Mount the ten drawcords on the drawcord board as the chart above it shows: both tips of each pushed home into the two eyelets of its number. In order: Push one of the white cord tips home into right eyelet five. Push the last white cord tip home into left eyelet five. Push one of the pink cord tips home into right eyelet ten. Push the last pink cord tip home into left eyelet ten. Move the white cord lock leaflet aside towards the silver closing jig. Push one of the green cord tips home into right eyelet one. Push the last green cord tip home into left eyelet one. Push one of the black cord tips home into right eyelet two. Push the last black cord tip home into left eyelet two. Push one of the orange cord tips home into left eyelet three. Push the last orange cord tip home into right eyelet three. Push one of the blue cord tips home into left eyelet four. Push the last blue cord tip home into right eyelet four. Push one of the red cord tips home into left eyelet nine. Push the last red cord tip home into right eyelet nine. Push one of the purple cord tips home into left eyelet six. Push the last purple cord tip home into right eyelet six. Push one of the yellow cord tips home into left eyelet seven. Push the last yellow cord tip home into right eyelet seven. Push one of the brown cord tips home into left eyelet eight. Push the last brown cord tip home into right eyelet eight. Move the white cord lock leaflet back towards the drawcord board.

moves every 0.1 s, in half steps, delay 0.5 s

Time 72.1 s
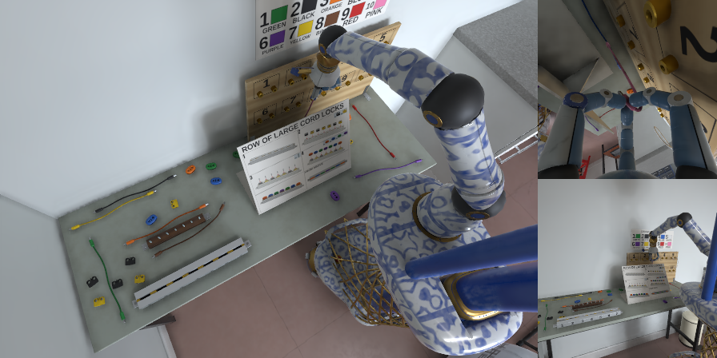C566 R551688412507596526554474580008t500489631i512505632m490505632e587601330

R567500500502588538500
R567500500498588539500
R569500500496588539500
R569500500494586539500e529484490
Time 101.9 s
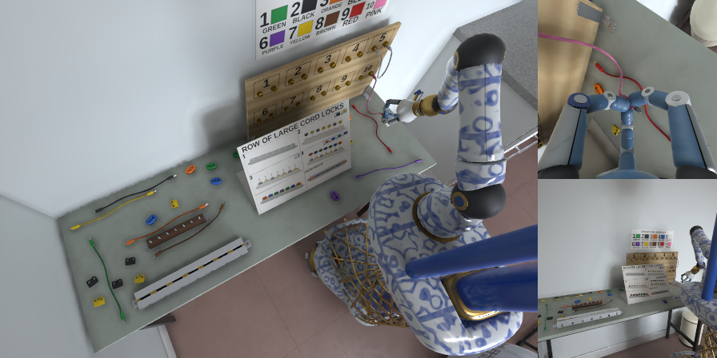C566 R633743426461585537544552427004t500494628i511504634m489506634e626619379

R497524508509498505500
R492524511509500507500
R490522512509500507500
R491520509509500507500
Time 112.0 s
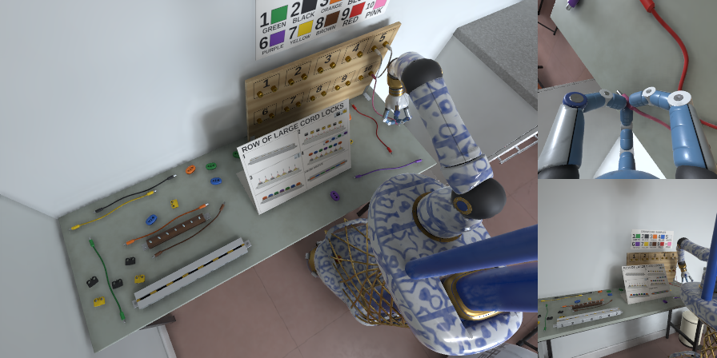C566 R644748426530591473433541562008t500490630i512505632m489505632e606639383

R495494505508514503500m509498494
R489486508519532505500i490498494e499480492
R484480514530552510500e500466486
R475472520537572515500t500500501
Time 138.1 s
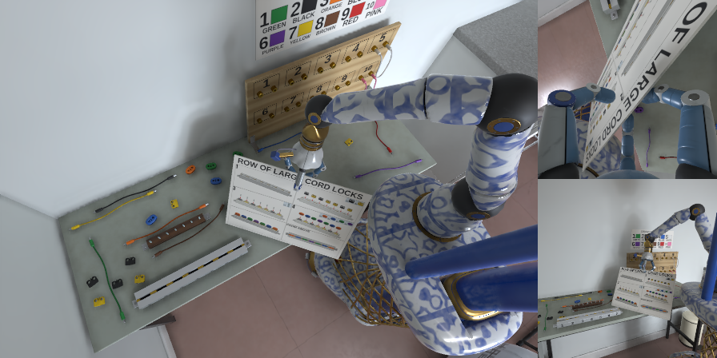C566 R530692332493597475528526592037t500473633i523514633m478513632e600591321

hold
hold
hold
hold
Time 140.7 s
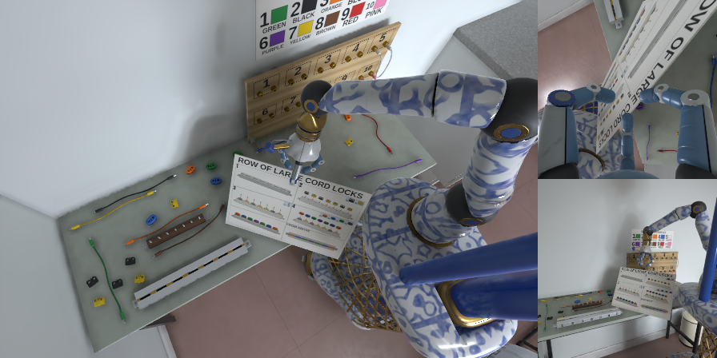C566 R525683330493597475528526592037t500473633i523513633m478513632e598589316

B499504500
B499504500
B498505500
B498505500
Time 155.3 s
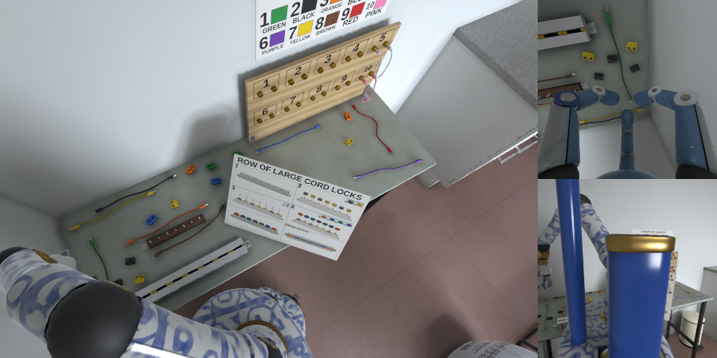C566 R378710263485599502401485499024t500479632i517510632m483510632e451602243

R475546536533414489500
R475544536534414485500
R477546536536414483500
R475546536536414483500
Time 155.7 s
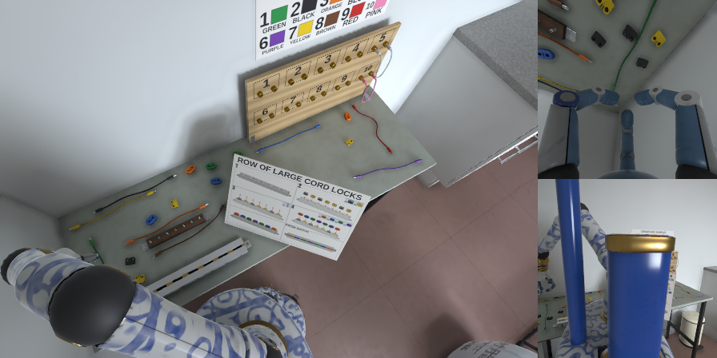C566 R373720271482598513423494436025t500479632i517510633m483510633e446609248

R475544536534416481500
R479540533531426479500
R482534527530438481500
R486524518522456487500
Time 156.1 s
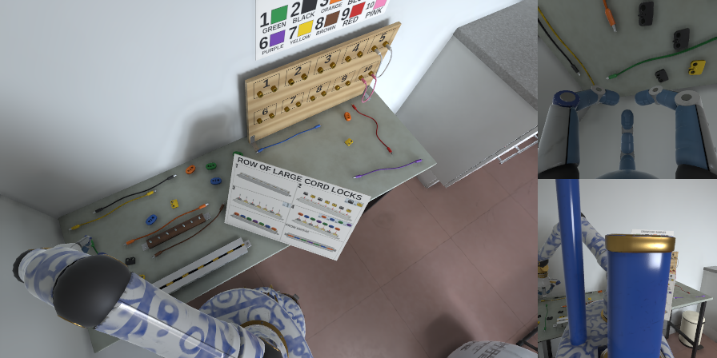C566 R367729278480595523477518404025t500479632i518510633m483510633e440617252

R492512511513474492500
R497504507506488497500
hold
hold
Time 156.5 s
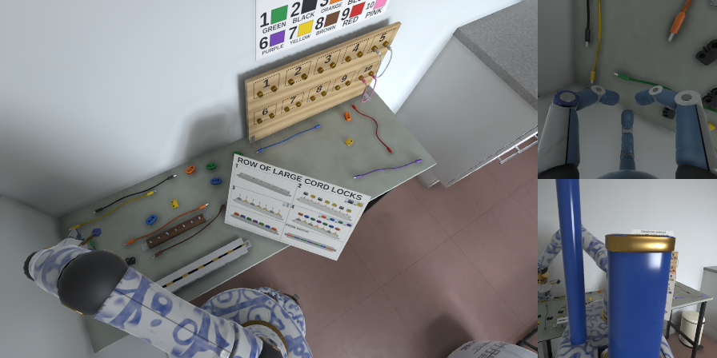C566 R362739286477592531536538415025t500479632i518510633m483510633e436626254

hold
R499510504505500503500
R493524509509500505500
R486540514511502508500e466530461
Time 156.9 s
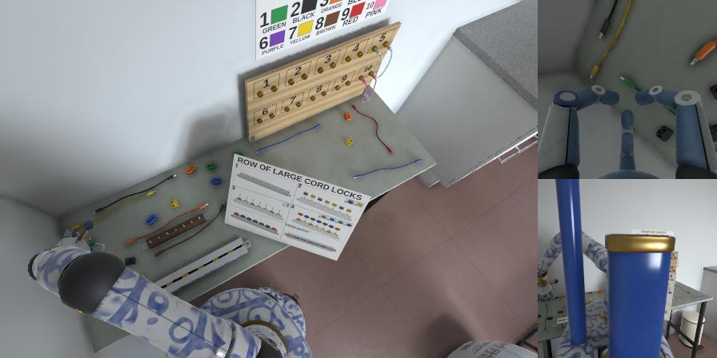C566 R361741288476591535552542426025t500479632i518510633m483510633e435628254

R485548518514502510500
R486544514513502508500
R490534512509502507500
R493526509
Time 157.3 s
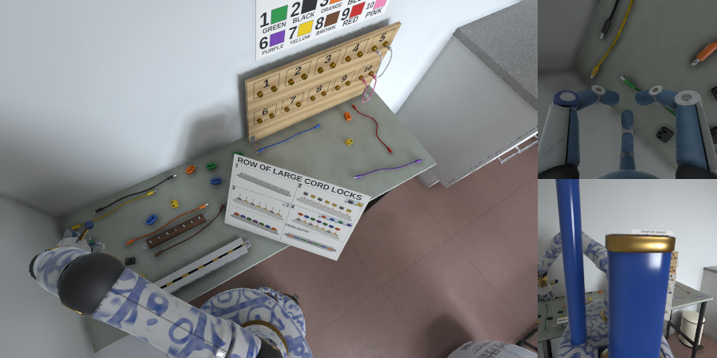C566 R361743288474589537551545427025t500479632i518510633m483510633e433630252

R495520505502500502500
R498516502
R498510502
hold
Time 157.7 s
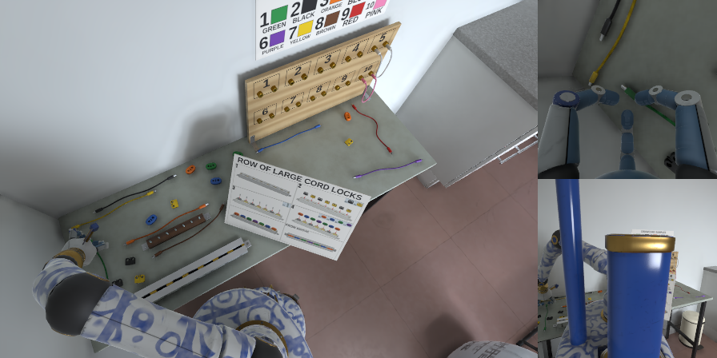C566 R358752292470585544548553430025t500479632i518510633m483510633e426638244

hold
R500504500t500503500i498499500m502499500
R500506500t500506500i496498500m504498500
R498508502
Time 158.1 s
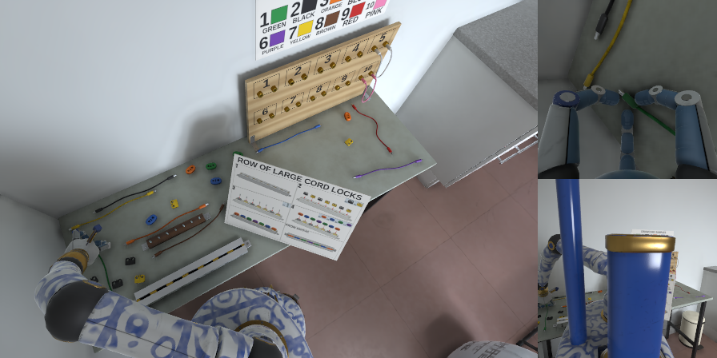C566 R357756293470584545547555431025t500479632i518510633m483510632e424641243

R498508502t500504500i496498500m504499500
R500508502t500504500i496499500m504499500
R500510502i496499500m504499500
Rt500504500i495499500m504499501
R500508502t500499500m504499501
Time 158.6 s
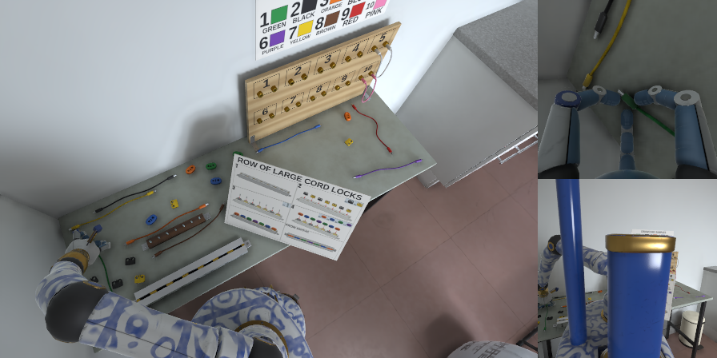C566 R357756293469584545547555431019t500483632i516508632m484508632e424642244

R500500502t500499500i499501500m501501500
R502492500t500502498i496499497m503500497
R504476499493500495500t500504498i495499496m505499496
R505460495486500490500t500505498i494497496m506498496
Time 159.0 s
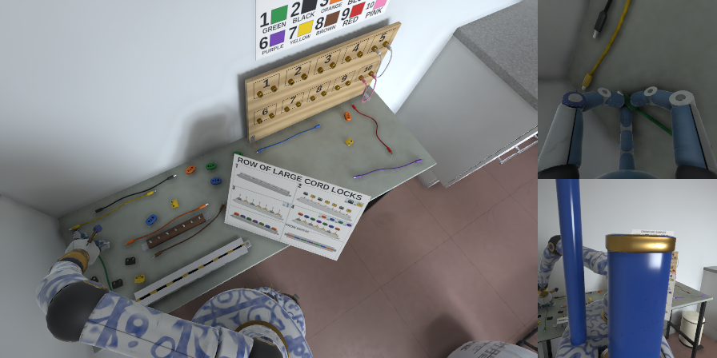C566 R356757293469584545547555431011t500487632i512505632m488505632e424642244

R507460495480500487500i493497496m507498496
R507470493480500487500i492497495m508497495
R503480495487500492500t500502499i491497494m509497494
hold
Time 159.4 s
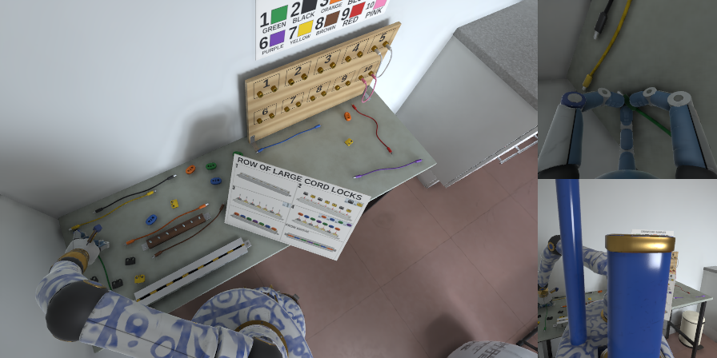C566 R357756293470584545547554430010t500487632i512506632m488505632e426640246

hold
R500500500498500500500
hold
hold
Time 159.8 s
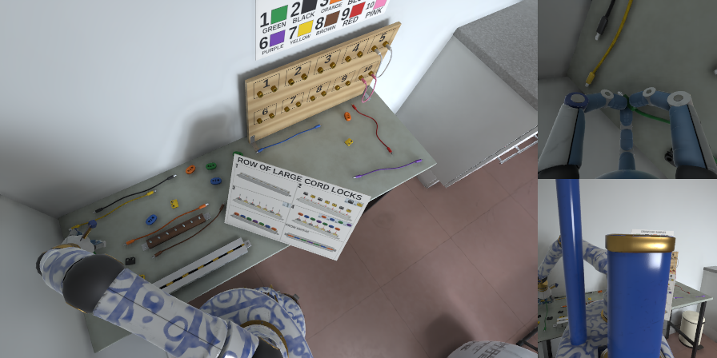C566 R358749291477591534551541425007t500491630i512505632m488505632e432637257

hold
Rm510498494
hold
R498498498i490497494
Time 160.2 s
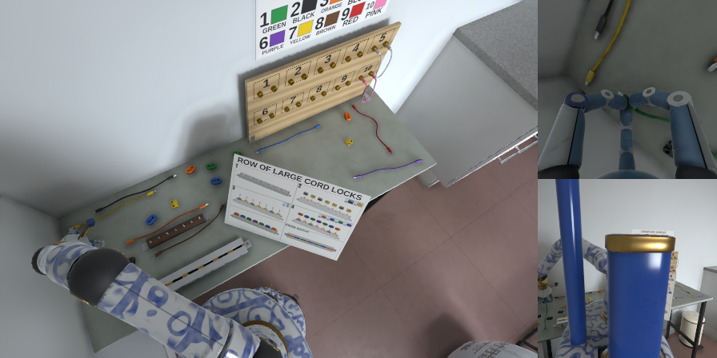C566 R358748291478592533552540424007t500491630i511505632m488505632e432637258

hold
R500500500t500501500
hold
Ri490497493
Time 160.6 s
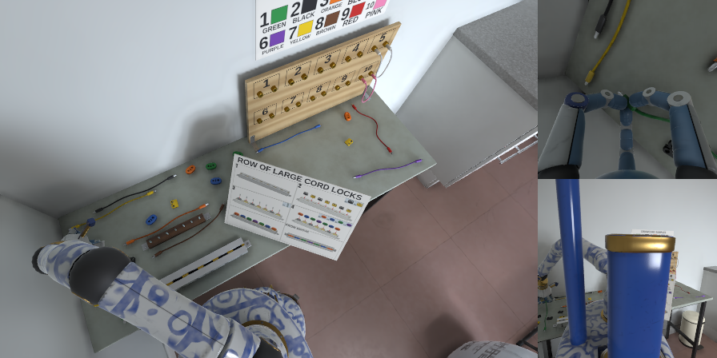C566 R358748291478592533552540424007t500491630i512505632m489505632e432637258

R500496500
R500486500500502500500i490498493
R500468500498506502500m511498493
R500446498498510502500
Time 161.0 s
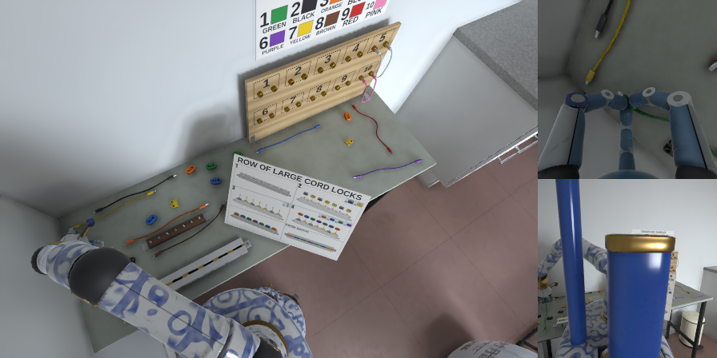C566 R358748291478592533552540424007t500491630i511505633m488505632e432637258

R498422498497514505500m511499493
R495400497495518507500
R496384499493524509500
R494376499492532511500
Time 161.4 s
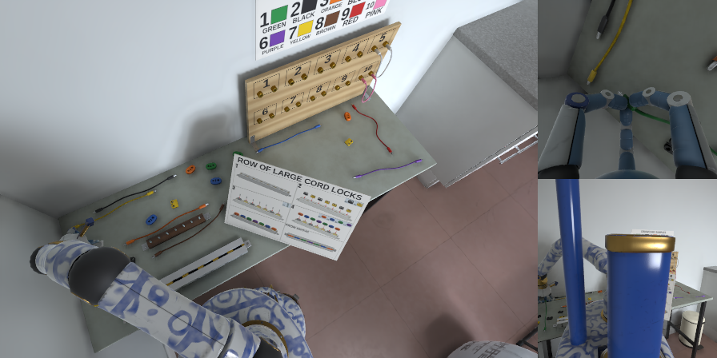C566 R358745291478592533550540423007t500491630i511505632m488505632e433635257

R494374499490540514500t500500501
R494378499488550518500
R503388504487558520500
R516406514485566524500
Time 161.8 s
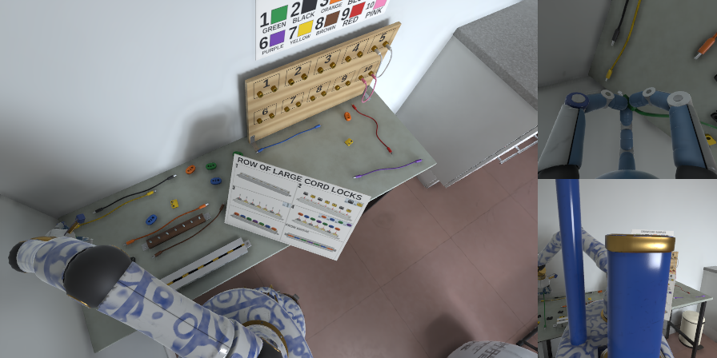C566 R357725291477592533537539416007t500491630i511505632m489505632e438624256

R538430527484572527500t500499501
R560454540482578529500i489498493
R578472547480582531500
R589486556480584531500
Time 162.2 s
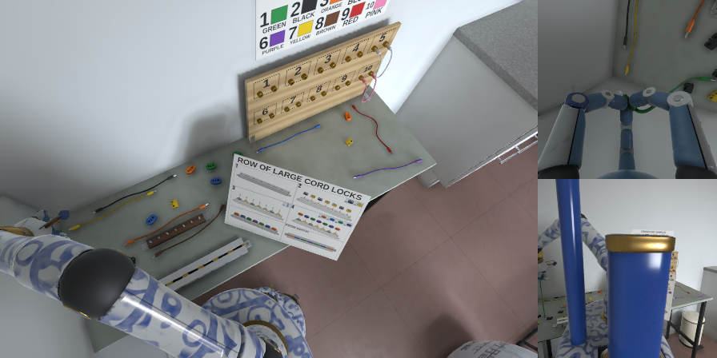C566 R356700291477591534501535406007t500491631i512505633m489505632e444613252

R598494558479586533500
R600496560479586533500
R600496560481586533500
R598496558481586533500
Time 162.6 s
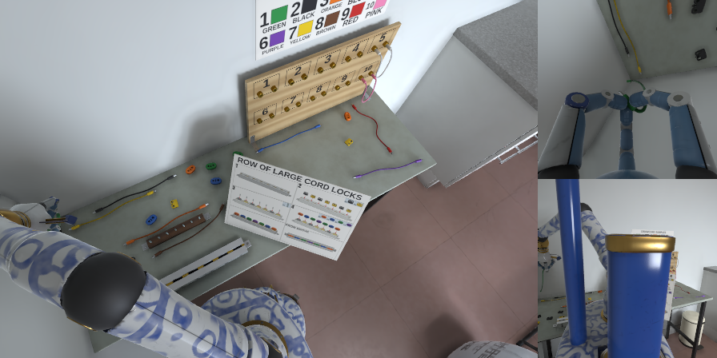C566 R367689299477591535444517419007t500491631i512505633m489505632e453603250

R598496558479584533500
R598496560479584533500t500503498i491496494m509496494
R600496560479586533500
R598496558481586533500
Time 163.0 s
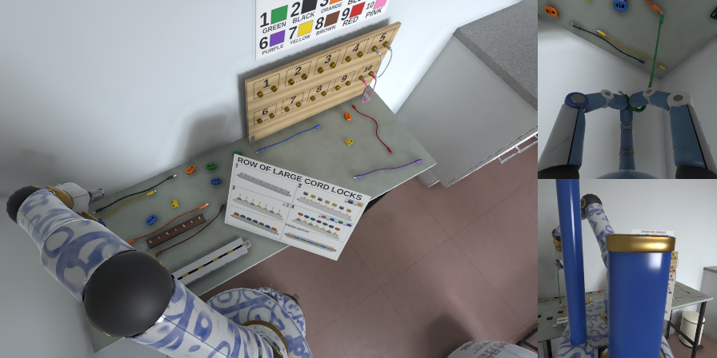C566 R388688311477591536406489468007t500491631i512505633m489505632e464596249

R598496558481584533500
R598496558481584535500m510497494
R598496560481584535500i490496494
R600496560479584535500t500502500
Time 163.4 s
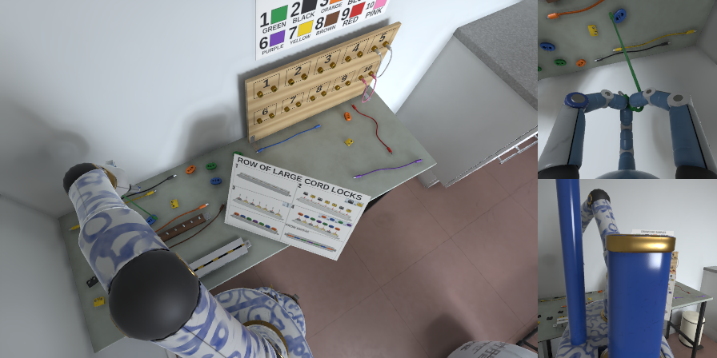C566 R409687324477590536412465531007t500491630i511505633m489505632e473592249

R584496550482572531500
R546498528492540517500i490496493
R513500508499512504500m510497493
hold
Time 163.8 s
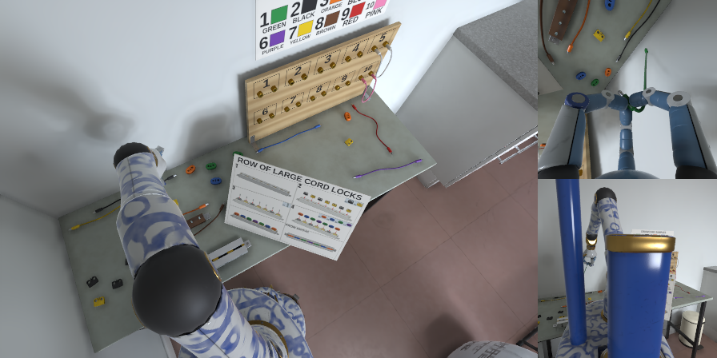C566 R429686337477590538459456580006t500492629i512505633m489504633e479591251

Rt500501500
R515498508497512505500
R551496531489544520500
R584496550483572533500
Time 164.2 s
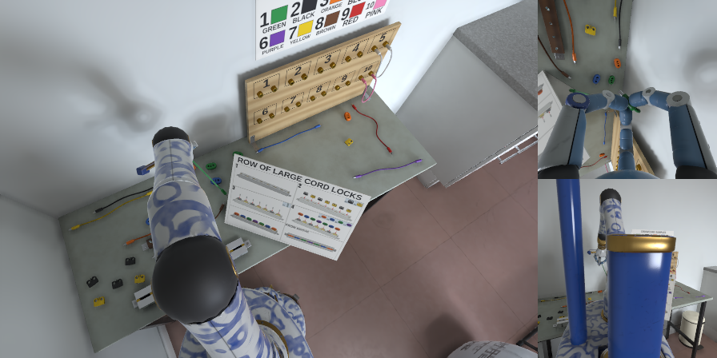C566 R440686344477589538494460591006t500492630i511505633m489504633e482591253

R600498560481584537500
R598496560481584537500
R598496558479584537500
R600494558479584537500
